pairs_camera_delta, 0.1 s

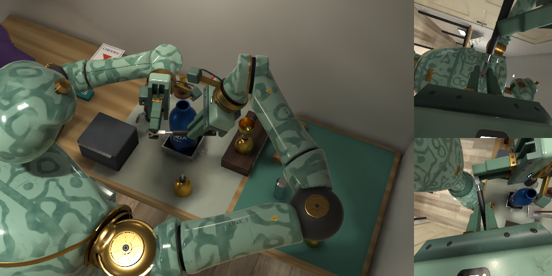R -29 -16 1129, -55 49 68, -1 -81 59, 11. L -116 -18 1140, -6 80 -59, 8 -59 -81, 17. Base. Camera 1188, 2 -59 -81

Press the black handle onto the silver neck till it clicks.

R: position x=-6 y=+0 z=-1 rotation rx=+0.0 ry=-0.1 rz=+0.0 grip=-11 | L: position x=+0 y=+0 z=+0 grip=-17 | base forward=+0 left=+0 turn_left=+0.0
